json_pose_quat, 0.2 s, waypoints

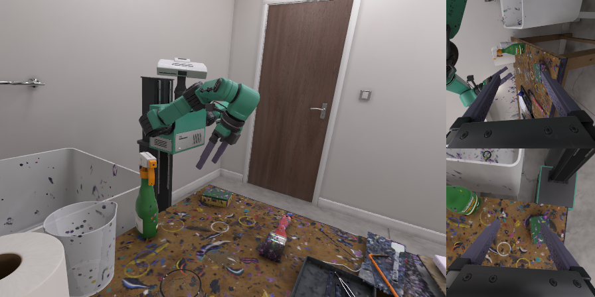R 447 -318 166, -43 -7 -90, -4 100 -6, 80. L 330 -60 174, 11 -94 -31, -4 31 -95, 80. Camera 838 -914 418, -48 83 -27, 85 52 8
{"right": {"position": [0.447, -0.318, 0.166], "rotation": [0.219, 0.013, -0.975, 0.034], "gripper": 0.080}, "left": {"position": [0.330, -0.060, 0.174], "rotation": [0.036, -0.049, 0.808, -0.587], "gripper": 0.080}}

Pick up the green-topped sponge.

{"right": {"position": [0.457, -0.283, 0.131], "rotation": [0.264, 0.067, -0.961, 0.041]}, "left": {"position": [0.330, -0.060, 0.173]}}
